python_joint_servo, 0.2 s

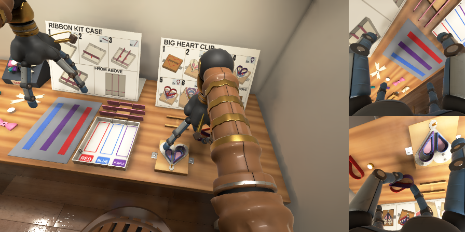R joints -21 -14 11 108 -2 -92 -26, 444 -216 83, 5 -7 -100, 81 59 0, 36, tips 0 -28 179, 135 0 166, 0 27 179, -135 0 167. L joints 0 -5 13 111 1 -106 77, 479 341 159, 0 0 -100, 0 -100 0, 195, tips 0 110 179, 110 0 179, 0 -110 179, -110 0 179. Torso joints 638. Camera 67 -150 569, 67 7 -74, 19 -98 8
right.servo_j([-0.363, -0.243, 0.184, 1.893, -0.036, -1.614, -0.451])
right.gripper.move(0.036)
right.move_thumb(0.000, -0.028, 0.179)
right.move_index(0.135, 0.000, 0.166)
right.move_middle(0.000, 0.027, 0.179)
right.move_ring(-0.135, 0.000, 0.167)
left.servo_j([-0.005, -0.092, 0.232, 1.944, 0.021, -1.854, 1.351])
left.gripper.move(0.195)
left.move_thumb(0.000, 0.110, 0.179)
left.move_index(0.110, 0.000, 0.179)
left.move_middle(0.000, -0.110, 0.179)
left.move_ring(-0.110, 0.000, 0.179)
torso.move(0.638)

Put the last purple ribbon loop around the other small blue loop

right.servo_j([-0.334, -0.249, 0.083, 1.903, -0.069, -1.649, -0.055])
right.gripper.move(0.021)
right.move_thumb(0.000, -0.025, 0.177)
right.move_middle(0.000, 0.022, 0.177)
